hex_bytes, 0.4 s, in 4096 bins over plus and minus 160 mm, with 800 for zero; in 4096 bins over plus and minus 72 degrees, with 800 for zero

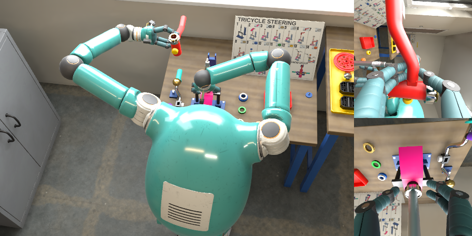R 31 1511 1065, 7 91 40, -99 0 17, 55, tips 0 -37 145, 12 36 147, -12 36 146. L -88 1259 1165, 99 0 -16, 0 -100 0, 19, tips 0 17 144, 12 -19 146, -12 -18 146. Base. Camera 1704, -6 85 52, 100 7 0

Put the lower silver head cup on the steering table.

72C7F29238008008008F9800800800800800800800800800800800800800800800F85800800800800800800800800800800800800
